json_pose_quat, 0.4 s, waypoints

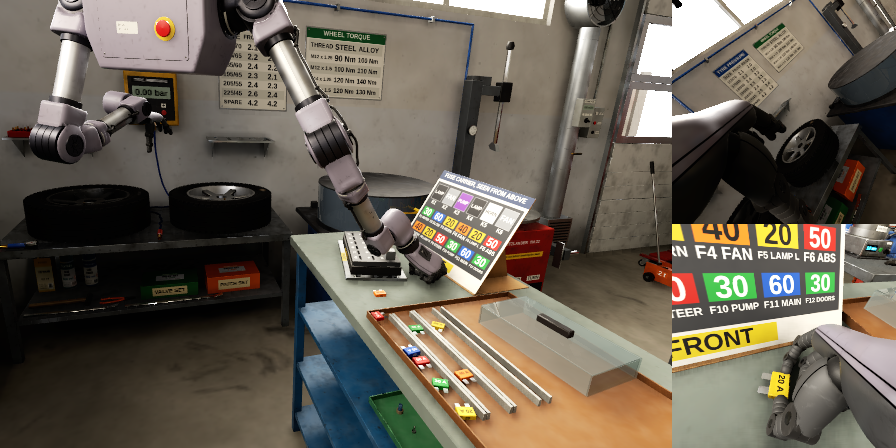R 201 -675 -4, 44 -1 -90, -17 -98 -6, 14, tips 16 26 107, 23 65 108, 5 43 71, -11 40 62, -27 38 56. L 408 288 310, 47 8 -88, -88 10 -46, 96, tips 15 12 123, 26 -105 124, 5 -106 125, -16 -106 122, -40 -102 103. Base. Camera -1001 -590 508, 94 15 -29, 18 -98 5
{"right": {"position": [0.201, -0.675, -0.004], "rotation": [0.013, -0.971, 0.088, -0.224], "gripper": 0.014, "thumb": [0.016, 0.026, 0.107], "index": [0.023, 0.065, 0.108], "middle": [0.005, 0.043, 0.071], "ring": [-0.011, 0.040, 0.062], "little": [-0.027, 0.038, 0.056]}, "left": {"position": [0.408, 0.288, 0.310], "rotation": [0.207, -0.657, 0.712, -0.135], "gripper": 0.096, "thumb": [0.015, 0.012, 0.123], "index": [0.026, -0.105, 0.124], "middle": [0.005, -0.106, 0.125], "ring": [-0.016, -0.106, 0.122], "little": [-0.040, -0.102, 0.103]}, "base": [0.000, 0.000, 0.000]}

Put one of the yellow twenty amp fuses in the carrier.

{"right": {"position": [0.201, -0.675, 0.019], "rotation": [0.007, -0.970, 0.092, -0.224], "gripper": 0.000, "thumb": [0.016, 0.027, 0.108], "index": [0.023, 0.062, 0.109], "middle": [0.005, 0.043, 0.066], "ring": [-0.011, 0.041, 0.058], "little": [-0.027, 0.038, 0.053]}}
